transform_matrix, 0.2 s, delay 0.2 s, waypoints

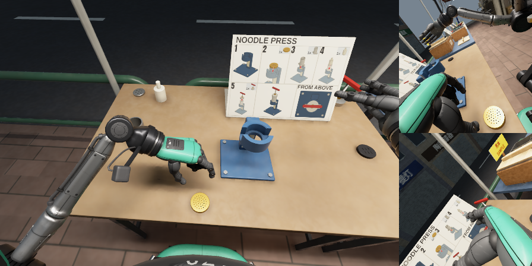R 480 -353 260, 85 51 -16, 50 -86 -9, 96, tips 15 -12 123, 21 106 124, 4 106 125, -13 107 122, -28 104 102. L 305 25 100, -15 -28 -95, -15 95 -26, 41, tips 15 -9 124, 15 -86 125, 6 -44 74, -10 -40 66, -21 -39 60. Base. Head 3 47. Camera 112 5 522, 63 4 -78, 6 -100 0
right matrix: 0.189 0.498 0.846 0.480 0.003 -0.862 0.507 -0.353 0.982 -0.093 -0.164 0.260; gripper: 0.096; thumb: 0.015 -0.012 0.123; index: 0.021 0.106 0.124; middle: 0.004 0.106 0.125; ring: -0.013 0.107 0.122; little: -0.028 0.104 0.102
left matrix: -0.978 -0.148 -0.150 0.305 -0.101 0.954 -0.282 0.025 0.185 -0.261 -0.948 0.100; gripper: 0.041; thumb: 0.015 -0.009 0.124; index: 0.015 -0.086 0.125; middle: 0.006 -0.044 0.074; ring: -0.010 -0.040 0.066; little: -0.021 -0.039 0.060
base: 0.000 0.000 0.000
head: 0.057 0.812

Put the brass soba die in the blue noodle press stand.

right matrix: 0.188 0.498 0.846 0.480 0.003 -0.862 0.507 -0.353 0.982 -0.093 -0.164 0.260
left matrix: -0.992 0.096 -0.076 0.284 0.105 0.988 -0.115 0.019 0.064 -0.122 -0.991 0.067; middle: 0.006 -0.044 0.075
base: 0.000 0.000 -0.001
head: 0.055 0.811
